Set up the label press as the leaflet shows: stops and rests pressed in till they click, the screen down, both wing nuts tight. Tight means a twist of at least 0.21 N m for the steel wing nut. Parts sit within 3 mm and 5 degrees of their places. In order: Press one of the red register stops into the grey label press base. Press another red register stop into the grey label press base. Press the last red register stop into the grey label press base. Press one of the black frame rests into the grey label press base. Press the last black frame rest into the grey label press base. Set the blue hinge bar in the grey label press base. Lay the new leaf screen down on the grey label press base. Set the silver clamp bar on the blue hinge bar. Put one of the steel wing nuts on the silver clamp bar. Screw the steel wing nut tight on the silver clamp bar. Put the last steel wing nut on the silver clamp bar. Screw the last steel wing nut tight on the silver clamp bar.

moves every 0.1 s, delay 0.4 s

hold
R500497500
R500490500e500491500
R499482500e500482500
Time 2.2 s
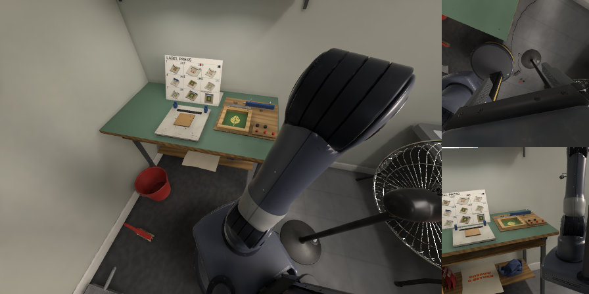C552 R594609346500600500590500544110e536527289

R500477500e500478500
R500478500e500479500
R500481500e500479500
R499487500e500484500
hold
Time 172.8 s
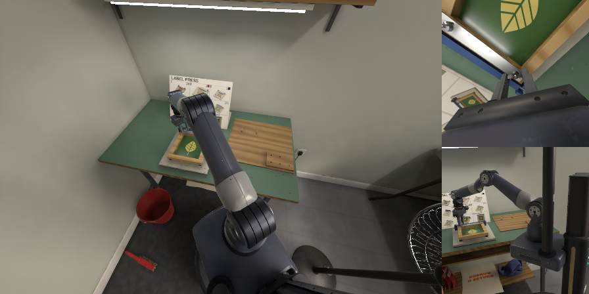C551 R448669415500600500424500435036e484577346

R501499500501445500500
R501499499500445500500
R501499499500445500500
R501499499500445500500
R501499499500445500500
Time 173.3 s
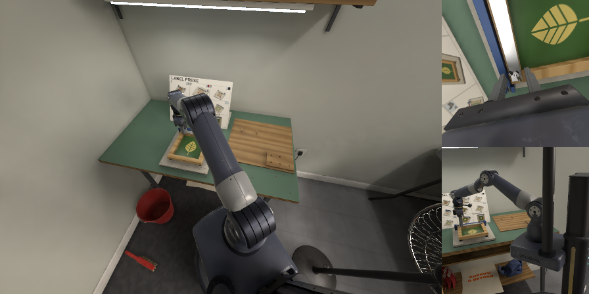C551 R448669415500600501506501400040e484577346

R501500499500445500500
R501500500500445500500
R501499500500445500500
R500499499500445500500
R500499499500445500500
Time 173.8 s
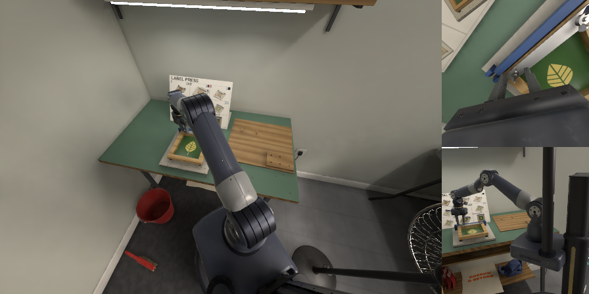C551 R448669415500600500589500454040e484577346

R501499499500445500500
R501499500500445500500
R501499500501445501500
R501499499501448501500
R501499499500463500500
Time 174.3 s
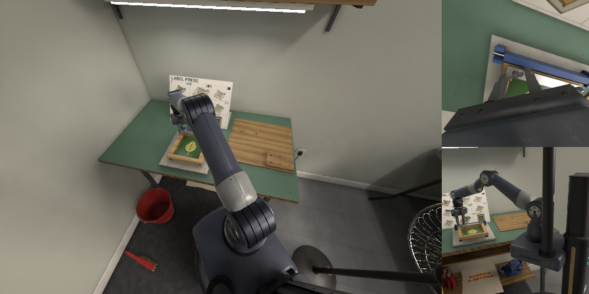C551 R448669415500600500585500553040e484578346

R501499499500479499460
R501499500500491500500
hold
R501500499500500500500
hold
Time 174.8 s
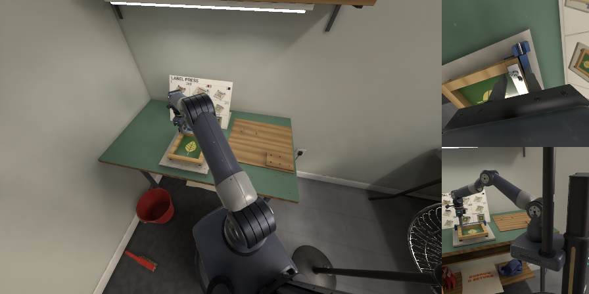C551 R448669415500600500523500597040e484578346

hold
hold
hold
hold
hold
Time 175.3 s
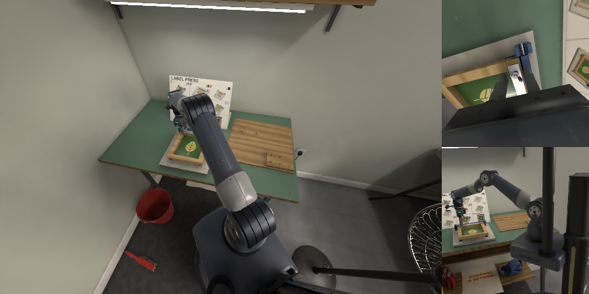C551 R448669415500600500521500598028e484578346

hold
hold
R500499499500521500500
R500499499500542500500
R500499499500550500500
R500499499500550500500
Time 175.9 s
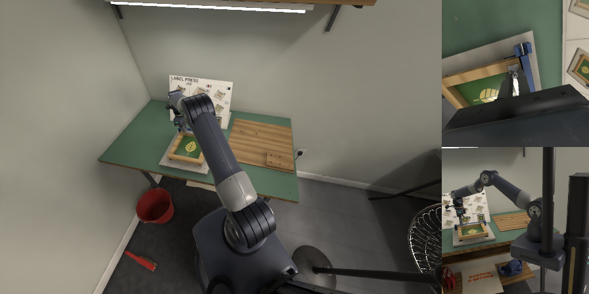C551 R448669415500600500521500598013e484578346

R501499499500550500500
R501499499499551500500
R501499499499550501500
R500499499500550500500
R500499499500550500500
